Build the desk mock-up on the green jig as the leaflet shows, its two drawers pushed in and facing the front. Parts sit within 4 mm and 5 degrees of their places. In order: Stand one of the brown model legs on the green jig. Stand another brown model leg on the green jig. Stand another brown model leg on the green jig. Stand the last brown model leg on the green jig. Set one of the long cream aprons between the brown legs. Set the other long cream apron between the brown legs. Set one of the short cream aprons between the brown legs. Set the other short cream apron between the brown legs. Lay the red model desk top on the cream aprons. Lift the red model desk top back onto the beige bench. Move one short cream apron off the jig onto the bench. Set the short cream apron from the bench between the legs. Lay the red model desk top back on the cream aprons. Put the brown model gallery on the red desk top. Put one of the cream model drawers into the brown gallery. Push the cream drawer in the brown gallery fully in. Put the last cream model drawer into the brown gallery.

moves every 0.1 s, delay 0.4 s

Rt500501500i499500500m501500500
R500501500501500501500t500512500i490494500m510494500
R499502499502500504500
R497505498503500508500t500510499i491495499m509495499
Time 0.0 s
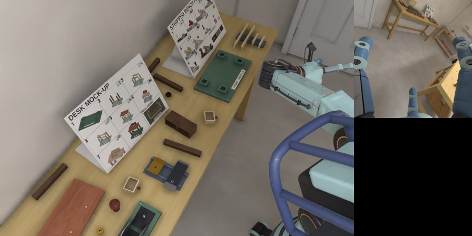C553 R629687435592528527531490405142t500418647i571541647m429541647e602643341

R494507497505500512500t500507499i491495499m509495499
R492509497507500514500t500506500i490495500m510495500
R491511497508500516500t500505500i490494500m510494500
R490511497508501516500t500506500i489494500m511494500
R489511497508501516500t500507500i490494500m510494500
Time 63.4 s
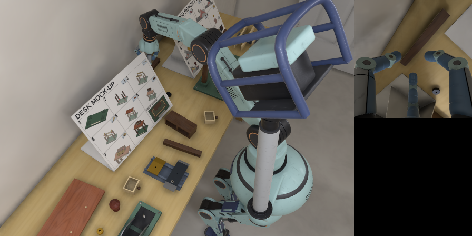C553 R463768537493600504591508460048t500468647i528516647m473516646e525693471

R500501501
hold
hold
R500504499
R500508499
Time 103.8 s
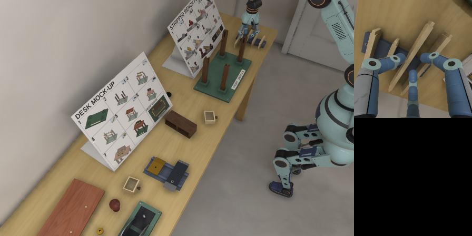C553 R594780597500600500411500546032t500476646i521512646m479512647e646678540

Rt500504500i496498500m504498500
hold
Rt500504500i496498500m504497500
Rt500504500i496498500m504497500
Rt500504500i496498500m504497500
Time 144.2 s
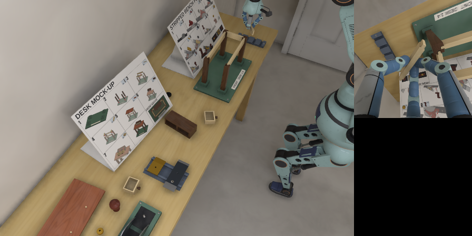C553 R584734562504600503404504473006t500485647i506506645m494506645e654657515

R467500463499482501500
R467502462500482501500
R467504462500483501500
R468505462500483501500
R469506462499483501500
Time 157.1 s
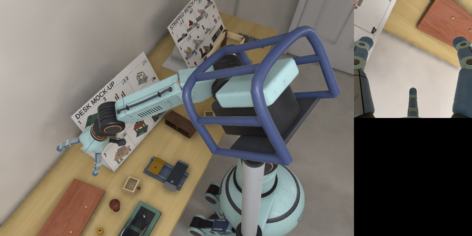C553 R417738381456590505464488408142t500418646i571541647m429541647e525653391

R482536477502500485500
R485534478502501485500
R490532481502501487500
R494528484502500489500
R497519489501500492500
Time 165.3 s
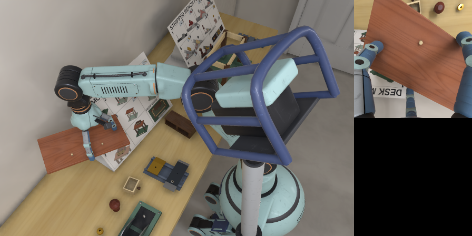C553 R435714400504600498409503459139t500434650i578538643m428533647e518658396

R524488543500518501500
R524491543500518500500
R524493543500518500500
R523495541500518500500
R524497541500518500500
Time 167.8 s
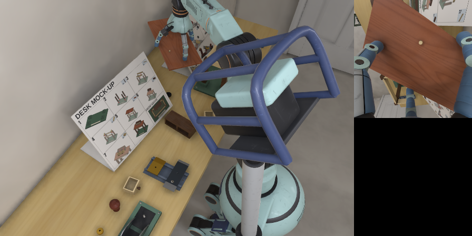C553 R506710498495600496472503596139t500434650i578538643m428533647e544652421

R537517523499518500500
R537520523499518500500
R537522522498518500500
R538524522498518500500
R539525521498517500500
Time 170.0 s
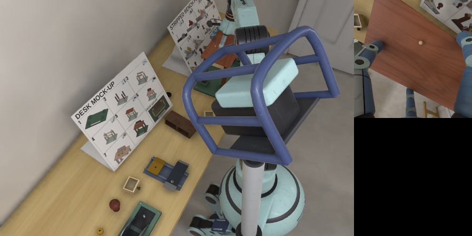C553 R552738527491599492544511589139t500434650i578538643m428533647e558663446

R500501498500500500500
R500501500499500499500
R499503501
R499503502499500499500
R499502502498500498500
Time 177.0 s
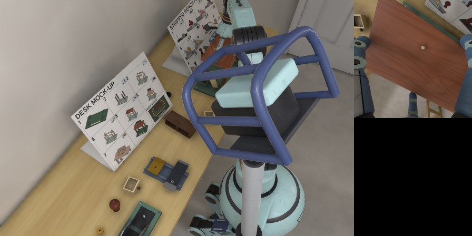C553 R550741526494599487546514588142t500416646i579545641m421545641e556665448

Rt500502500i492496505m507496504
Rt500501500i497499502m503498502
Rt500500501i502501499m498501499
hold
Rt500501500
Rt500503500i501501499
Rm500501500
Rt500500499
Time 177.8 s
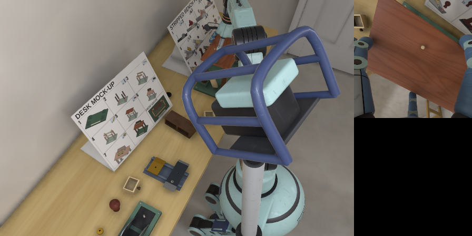C553 R550741526494599487546514588142t500419647i579545641m421545641e556665448

Rt500498500
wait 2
Rt500498499i497498502m504498502
Rt500502500i493496504m509495504
Rt500501500i496498503m505497503
Rt500500501i501501499m499501499
Rt500499500m498502499
hold
Rt500502500
Ri501501499
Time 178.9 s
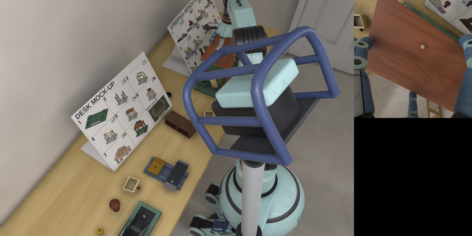C553 R551741526494599487546514588142t500418647i578545642m423544642e557665448

hold
Rt500499500i501501499
Ri501501499
Ri501501499
Rt500498499i498498502m505497503
Rt500502500i493496504m508495504
Rm508495504
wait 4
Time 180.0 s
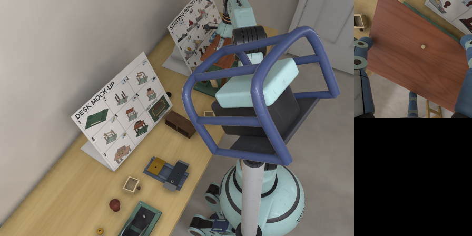C553 R551741526494599487546514588142t500420647i578544641m424542644e556665448

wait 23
Rt500496498i498499501m503500501
Rt500489495i501502499m497503498
Rt500486492i504503497m494505495
Rt500489494i504503497m494505495
hold
hold
hold
hold
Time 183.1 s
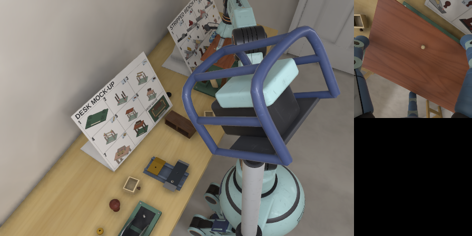C553 R550741526494599487546514588142t500409641i580546640m421545641e556665448

hold
R499501499
R498502497
hold
R500501499
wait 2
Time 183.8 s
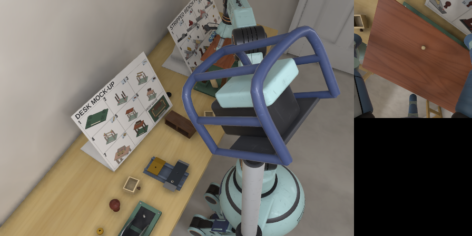C553 R550742525494599487546514588142t500405639i582547638m418548638e556665448

hold
Rt500506504i497498503m504498503
hold
Ri496498503m504498503
Rt500504502i495498503m503498503
Rt500503502i495498503m503498503
Ri500501500m504497503
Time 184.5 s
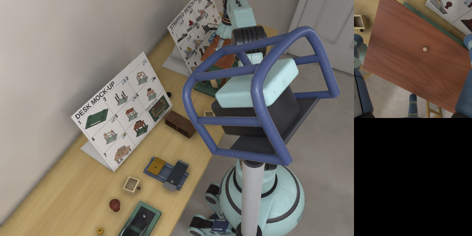C553 R550742525494599487546514588142t500410642i580546640m420547640e556665448

Rt500502501i501500499m501500500
Rt500503502
hold
Rt500502501i500501500
Rt500502501i501501499
Rt500502501
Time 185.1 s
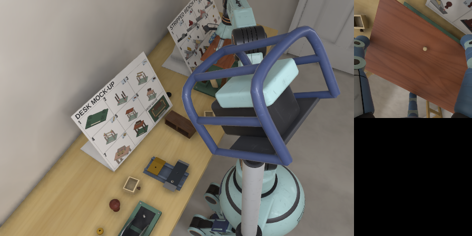C553 R550742525494599487546514588142t500415645i579545641m422545642e556665448

hold
Rt500501500
Rt500501500i501501499
Rt500499499
Ri497498502m504497502
Rt500503501i492495505m509495505
Rt500507502i489493506m512493506
Rm511494505
hold
Ri491497504
hold
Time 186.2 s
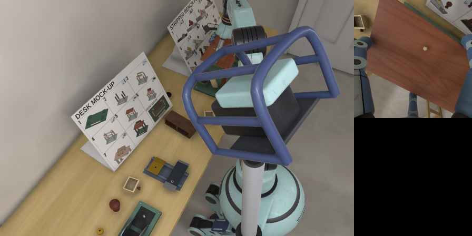C553 R550742525494599487546514588142t500419647i578544641m424543643e556665448

R500501502
hold
hold
hold
R501499501
R501498501
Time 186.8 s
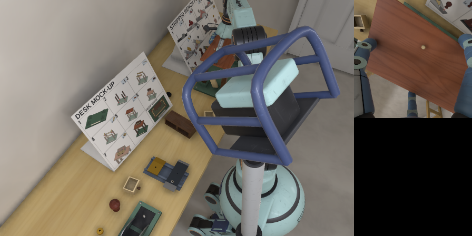C553 R550742525494599487546514588142t500424648i578542642m424541644e556665448

R501496501
R500494500
R500492500
R500491500
R500491500t500499500i493499502m508499502
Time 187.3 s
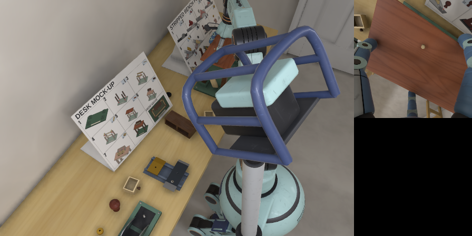C553 R551741526494599487546514588142t500424648i577541642m425540644e557665448

R500491500t500508500i489495505m512495504
R500493500t500510501i490495505m511494504
Rt500497498i502501500m498501499
Rt500497498i499500498m497501497
R500500500t500498498i500500498m496502497
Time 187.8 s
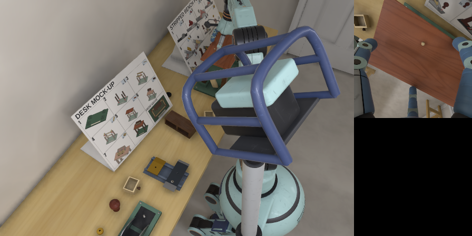C553 R551736526494599487546514588136t500426648i568539646m435537648e557664448

Rt500503499m501500498
Rt500505500i496498500m503499500
Rt500505500i496498500m504498500
Rt500503500i496498500m504497500
Ri496498500m504498500
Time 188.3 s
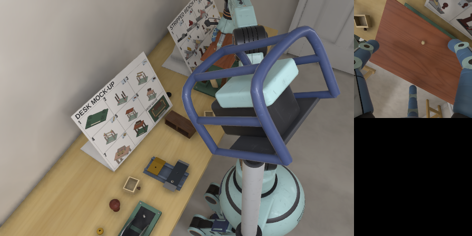C553 R551736526494599487546514588127t500430646i563536647m438536647e557664447

Rt500501500i496498500m504498500
Rt500502500i496498500m504498500
Rt500503500i496498500m504498500
Rt500503500i496498500m504497500
Rt500503500i496497500m504497500
Rt500503500i496497500m504497500
Rt500503500i496497500m504498500
Rt500503500i496498500m504498500
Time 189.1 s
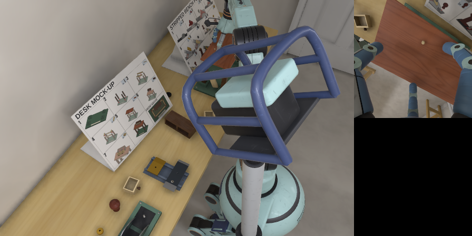C553 R551736526494599487546514588110t500436646i554532647m446531647e557664447

Rt500499500i496498500m504498500
Ri496498500m504498500
Ri496498500m504498500
Ri496497500m504498500
Ri496497500m504497500
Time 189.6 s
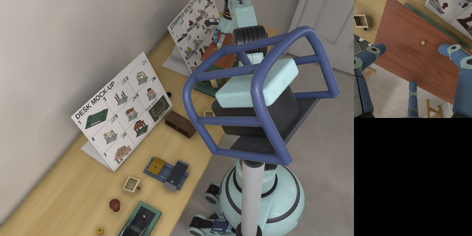C553 R551736526494599487546514588098t500439646i548528647m453527647e557664447

Ri496497500m504497500
Ri496498500m504497500
Ri496498500m504498500
Ri496498500m505498500
Ri496498500m505498500
Ri496498500m504498500
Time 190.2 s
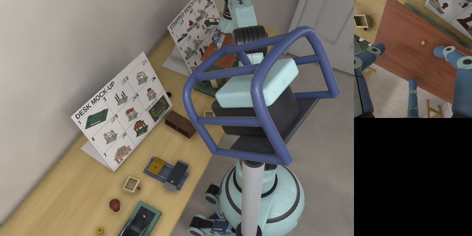C553 R551736526494599487546514588089t500438646i542524647m459523647e557664447

Ri496498500m504497500
Ri496497500m504497500
Ri495497500m504497500
Ri495497500m505498500
Ri495498500m505498500
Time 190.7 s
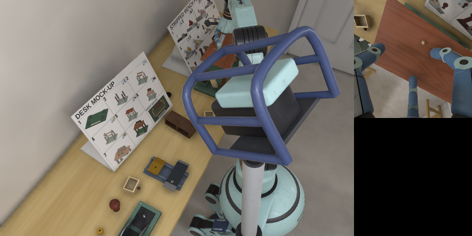C553 R551736526494599487546514588081t500438646i536521647m465520647e557664447

Ri495497500m505498500
Ri495497500m504497500
Ri495497500m504497500
Ri495497500m504497500
Ri495497500m505497500
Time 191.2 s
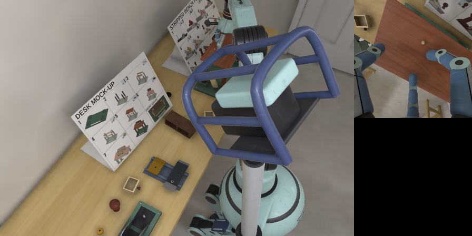C553 R551736526494599487546514588070t500438646i530517647m472517647e557664447

Ri495497500m505498500
Ri495497500m505497500
Ri495497500m505497500
Ri495497500m505497500
Ri495497500m505497500
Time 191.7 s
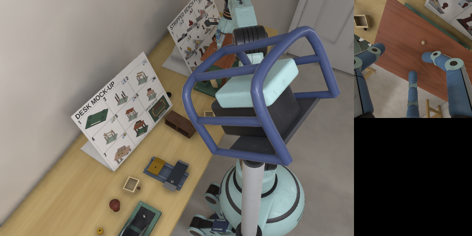C553 R551736526494599487546514588060t500438646i522513647m478513647e557664447

Ri495497500m505497500
Ri495497500m505497500
Ri495497500m505497500
Ri495497499m505497499
Ri495497499m505497499
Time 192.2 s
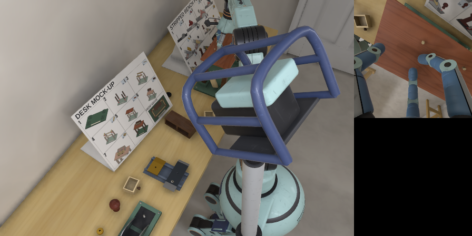C553 R551736526494599487546514588049t500438646i515509647m485509647e557664447

Ri495497500m505497500
Ri496498500
Ri496498500m504498500
Rt500509501i496498498m504498498
Rt500513500i492496495m508496495
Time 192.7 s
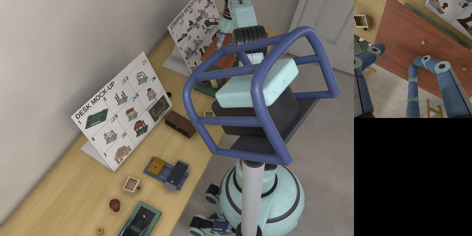C553 R551736526494599487546514588038t500438646i508505647m492505646e557664447

Rt500508500i497499499m503499499
Rt500505500
Rt500505500
hold
Rt500505500
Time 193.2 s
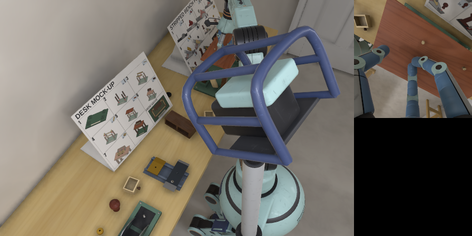C553 R551736526494599487546514588027t500449647i506502646m494502646e557664447

Rt500505500
Rt500505500
Rt500505500
Rt500505500
Rt500505500
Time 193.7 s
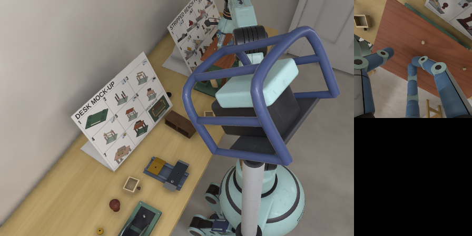C553 R551736526494599487546514588023t500456647i507502647m493502647e557664447

Rt500505500
Rt500505500
Rt500505500
Rt500506500
Rt500506500
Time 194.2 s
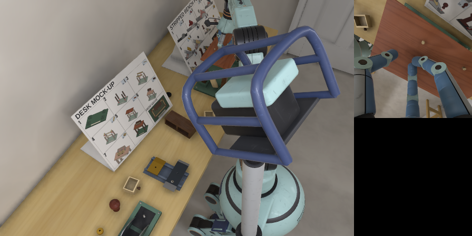C553 R551736526494599487546514588018t500463647i507502647m493502647e557664447

Rt500506500
Rt500506500
Rt500506500
Rt500506500
Rt500506500
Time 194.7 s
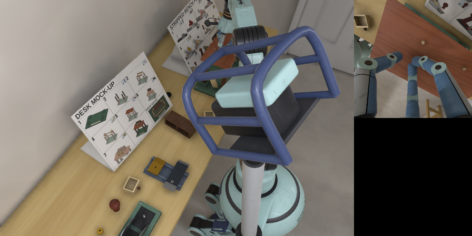C553 R551736526494599487546514588012t500472647i507502647m493502647e557664447

Rt500506500
Rt500506500
Rt500506500
Rt500502499i503503499m497503499
R500498500t500489500i516511499m484511499
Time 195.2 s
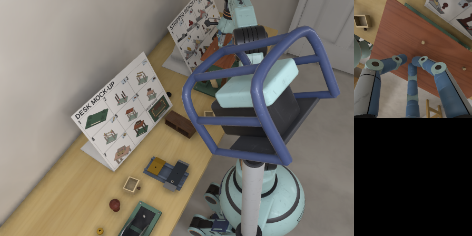C553 R551736526494599487546514588006t500481647i507502647m493502647e557664447

R500497500t500477500i525516499m475515499
R500497500t500469500i532519500m467520500
Rt500464500i535520500m465520500
Rt500462500i535520500m465521500
Rt500462497i532518498m468518498
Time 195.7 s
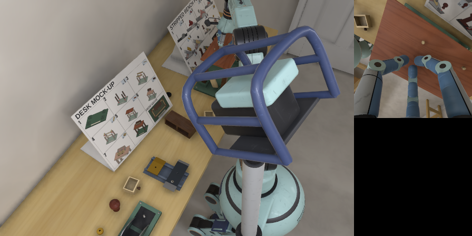C553 R551735526494599487546514588030t500475647i519511646m481511646e557664447

Rt500465490i534520489m466519489
Rt500477491m477513489
Rt500487493
Rt500494497i505503496
Rt500498499
